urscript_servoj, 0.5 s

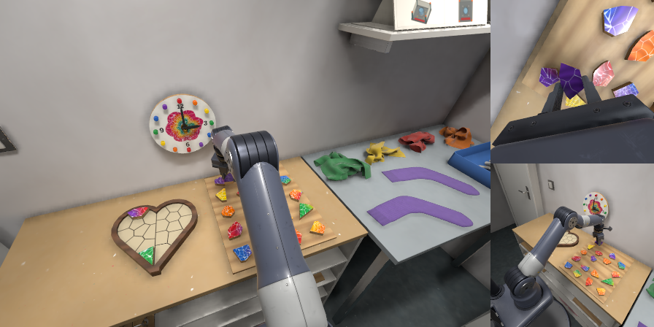R joints 2 60 49 -6 64 37, 696 -45 77, 12 -10 -99, -60 -80 1, 39. Torso joints 472. Base. Camera 23 125 709, 73 -26 -63, -34 -94 0
servoj([0.0369, 1.0507, 0.8468, -0.1080, 1.1251, 0.6468])
rq_move(164)
set_torso([0.472])
set_base([0.000, 0.000, 0.0000])

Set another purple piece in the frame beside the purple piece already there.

servoj([-0.2091, 1.0083, 0.9289, -0.1229, 1.0970, 0.8043])
rq_move(186)
